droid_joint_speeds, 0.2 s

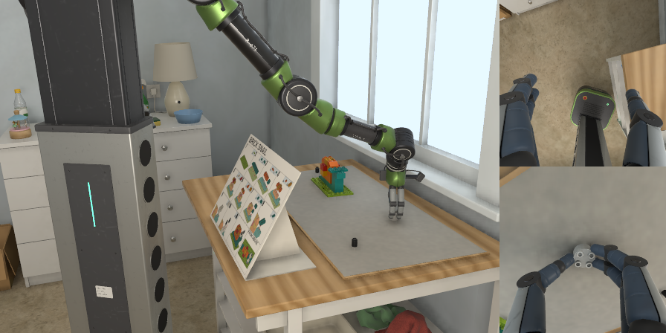R joints 69 32 37 37 -65 88, 322 -718 30, -10 -1 -100, -99 -13 10, 22, tips 0 -20 144, 12 19 146, -12 19 146. L joints 8 -2 122 37 -104 103, 475 220 256, 19 10 -98, 19 -98 -6, 126, tips 0 75 145, 12 -74 147, -12 -74 147. Torso joints 732. Base. Camera -1126 -646 634, 92 24 -30, 24 -97 -4

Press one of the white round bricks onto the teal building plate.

[0.00, -0.01, 0.03, 0.00, -0.01, 0.01, 0.95, 0.000, 0.009, -0.007, 0.000, -0.010, -0.005, 0.000, -0.012, -0.005, 0.00, 0.00, 0.00, 0.00, 0.00, 0.00, 0.00, 0.000, 0.000, 0.000, 0.000, 0.000, 0.000, 0.000, 0.000, 0.000, 0.000, 0.000, 0.000, 0.00]
